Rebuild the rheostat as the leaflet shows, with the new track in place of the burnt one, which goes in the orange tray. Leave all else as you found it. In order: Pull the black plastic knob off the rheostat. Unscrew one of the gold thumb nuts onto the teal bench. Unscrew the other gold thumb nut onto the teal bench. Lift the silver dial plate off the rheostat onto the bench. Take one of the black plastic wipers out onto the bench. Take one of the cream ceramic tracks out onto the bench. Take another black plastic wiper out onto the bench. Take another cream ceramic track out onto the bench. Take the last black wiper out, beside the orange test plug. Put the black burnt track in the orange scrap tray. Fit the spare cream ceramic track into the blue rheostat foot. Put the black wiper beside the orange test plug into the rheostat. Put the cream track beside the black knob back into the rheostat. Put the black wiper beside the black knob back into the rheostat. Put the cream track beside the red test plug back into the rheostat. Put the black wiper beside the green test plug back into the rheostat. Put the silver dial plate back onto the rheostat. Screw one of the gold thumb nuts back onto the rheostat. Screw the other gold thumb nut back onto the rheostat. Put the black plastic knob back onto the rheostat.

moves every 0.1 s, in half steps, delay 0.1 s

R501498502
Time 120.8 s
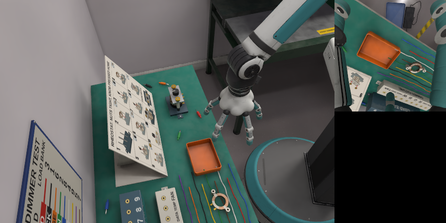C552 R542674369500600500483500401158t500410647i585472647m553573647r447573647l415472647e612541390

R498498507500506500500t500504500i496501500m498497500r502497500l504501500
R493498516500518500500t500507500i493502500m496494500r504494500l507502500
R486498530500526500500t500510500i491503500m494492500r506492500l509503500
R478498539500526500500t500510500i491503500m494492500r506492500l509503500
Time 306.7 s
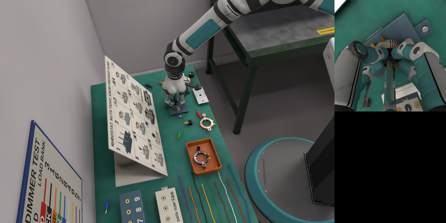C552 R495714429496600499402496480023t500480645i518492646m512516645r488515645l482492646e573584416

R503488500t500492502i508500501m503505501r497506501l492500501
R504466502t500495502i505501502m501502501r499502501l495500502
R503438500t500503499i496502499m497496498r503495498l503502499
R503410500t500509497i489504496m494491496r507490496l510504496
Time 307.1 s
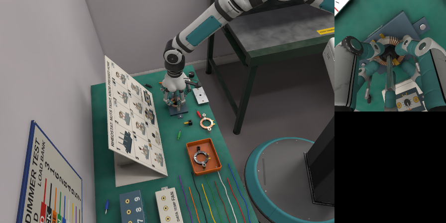C552 R495710429497600499402497480039t500473646i525491646m516522646r484523647l475491646e574582416

R508410519t500510497i487505495m493490495r508489495l512505495
R518430550t500506498
R526458579500500497500t500503499m497496498l505502498
R531480596t500495504i509497505m505506505r495506505l492497505
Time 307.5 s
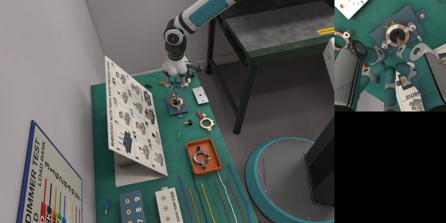C552 R497693436496600500402496480015t500483643i513496642m509512642r492512642l486496642e580571417

R534502602500500497500m505507505r495507505
R534518599
R528536585500498497500t500498500r498503501
R522558562
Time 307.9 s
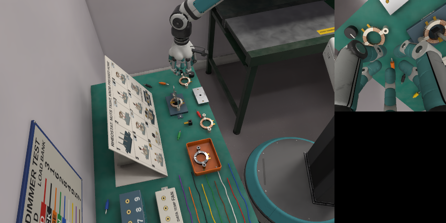C552 R505696459499600499402499479029t500477647i522493647m513518646r487518646l478493647e582573430

R515564537
R507554518
R502532506502500499500
R503512500
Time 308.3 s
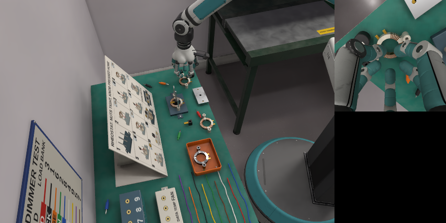C552 R507708464500600499402499479030t500477646i522493647m513518646r486519646l478493647e580580433

hold
hold
hold
R502504499t500496500i504499500m502503500r498503500l496499500
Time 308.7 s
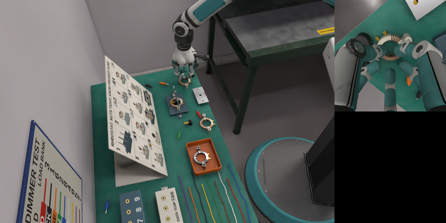C552 R507708464500600500402500479030t500477646i522493647m513518646r486519646l478493647e580581433

R503510500t500493500i507498500m504506500r496506500l493498500
R501512502t500490500i510497500m506508500r494508500l490497500
R501510502t500489500i511496500m507510500r493509500l489497500
R503510500t500489500i511496500m507510500r493510500l489496500
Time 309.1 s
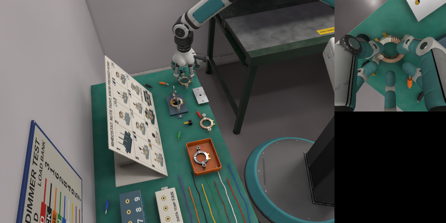C552 R507711465500600500402500479045t500469646i529491647m518524646r482525646l471491647e579582434

R503510500t500489500i511496500m507510500r493510500l489496500
R502510499t500489500i511496500m507510500r493510500l489496500
R502512499
R500518500
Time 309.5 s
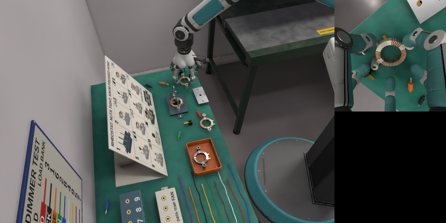C552 R507714464500600500402500479073t500455646i542486647m526536646r474536646l458486647e578584434

R501524502
R503526500i501500500l499500500
R503520500
hold
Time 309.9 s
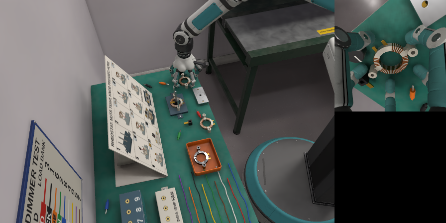C552 R507719464500600500402500479079t500452646i545485647m528539646r472538646l455485647e577588435

hold
R502500499
hold
Rt500501500i498501500m499499500r501499500l502501500
R503500500501502502500t500505500i495502500m497496500r503496500l505502500
hold
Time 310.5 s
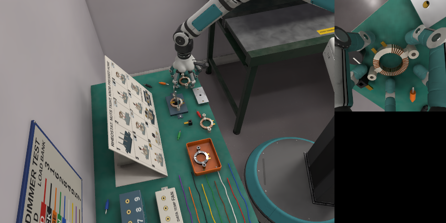C552 R507720464500600500402500479078t500453646i545485647m528538646r472538646l455485647e577589435

Rt500504500i495502500m498496500r503496500l505501500
Rt500504500i495502500m498496500r503496500l505501500
Rt500504500i495502499m498496500r503496500l505501500
Rt500504500i494502499m497497500r503496500l505502500
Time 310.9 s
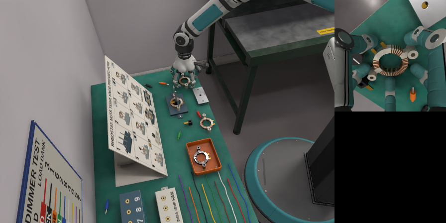C552 R507719464500600500402500479066t500459646i543486647m525534646r476533646l461487647e577588435

Rt500504500m497497500r503496500l505502500
Rt500504500i496502500m497497500r503496500l505502500
Rt500504500i496502500m498496500r503496500l505502500
Rt500504500i496502500m498496500r503496500l505502500
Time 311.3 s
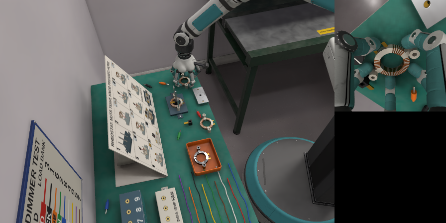C552 R507720465500600501402500480055t500465646i537488646m521530646r480528646l466488647e577588435

Rt500504500i496502500m499499500r503496500l505502499
R502500499t500504500i496502500m500501500r499500500l506503500
Rt500504500i496502500
Rt500499500i495502500r500501500l505502500
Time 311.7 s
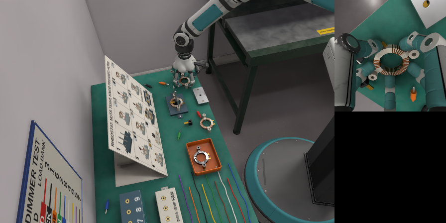C552 R507720465500600500402500480052t500468647i534489647m521529647r480527647l470489647e577588434

Rt500499500i495502500l500501500
Rt500501500i499500500m499499500r501499500l503501499
Rt500506498i493502497m495493497r505493497l509503496
R502498499t500511496i487505494m492488495r509488494l515506493
R502486499t500513495i483506492m490485493r511485492l519507491
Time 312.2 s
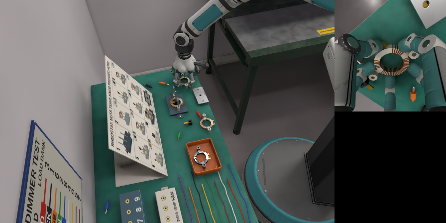C552 R507719465500600500402500480052t500469646i531489647m521529646r480528647l470490647e577588434

R503468500m490486494l518506492
R503444500t500511496
R500424497l517505492
R496416483
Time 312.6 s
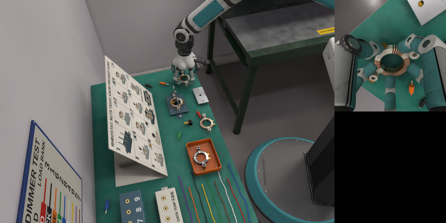C552 R507711464499600500402499480049t500471646i530490646m521528646r481527646l472491646e580581433

R491418464
R485436440499498498500
R478458422
R475478412
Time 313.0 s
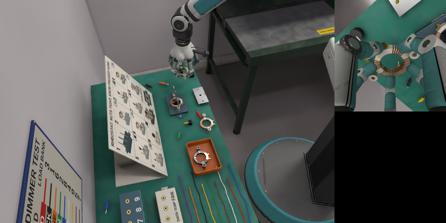C552 R505697457499600500402499479049t500471646i530490646m521528646r481527646l472491646e582573428

R476490411
R480496418
R482498430t500511495m489487493l517504492
R485498447
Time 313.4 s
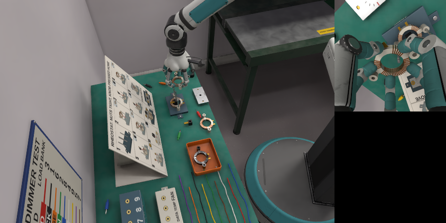C552 R498694436500600500402500479049t500471646i530490646m521528646r481527646l472491646e579572417

R490498462
R496498480
hold
hold
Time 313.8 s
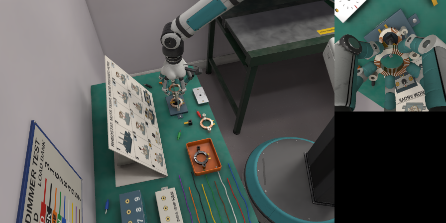C552 R496694429500600500402500479049t500471646i530490646m520528646r480527646l472490646e579572414

hold
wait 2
R503498503
hold
hold
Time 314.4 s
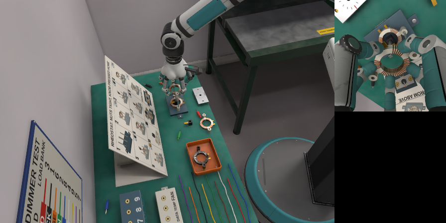C552 R496694429500600500402500479049t500471646i530490646m520528646r480527646l472490646e579572415

Ri484505493m489487494
Rr511487493
R501500502
R501506502501502494500
R501510504504502489500
R503510503
R501508502
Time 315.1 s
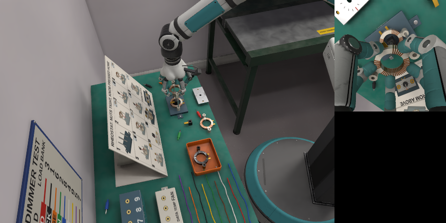C552 R496696429504600501402504480049t500471646i530490646m520528646r480527646l472490646e577575415

R503506500
R503506500
R501508502
R501510502
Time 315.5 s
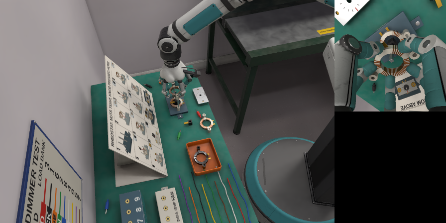C552 R496698429505600502402505480049t500471646i530490646m520528646r480527646l472490646e576577414

R501510502
R501508502
R501508502
R501506502
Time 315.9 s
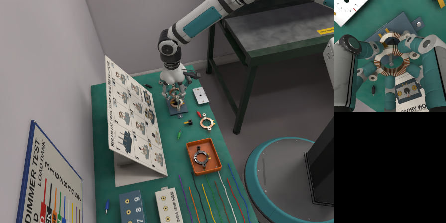C552 R496701429505600502402505480049t500470646i530490646m520528646r481527646l472490646e575579415

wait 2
R501498502i484504494r511488494l517505493
hold
R501502502
R501514502
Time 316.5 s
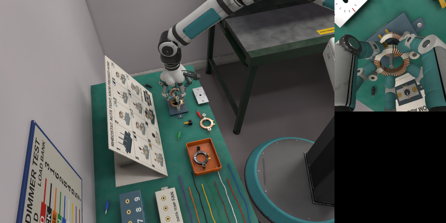C552 R496701429505600502402505480049t500470646i530490646m520528646r481527646l472490646e575579415

R501526502500500503500
R503534500498500504500
R504536502498500504500
R504530502498500504500
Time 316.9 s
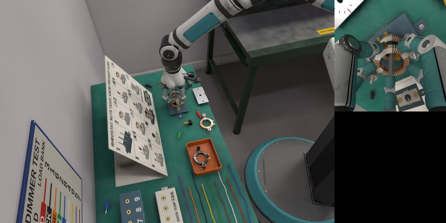C552 R496707429503600501402504480048t500470646i530490646m520528646r481526646l472490647e574582415

R504520502499500506500
R504508502
hold
R503500500
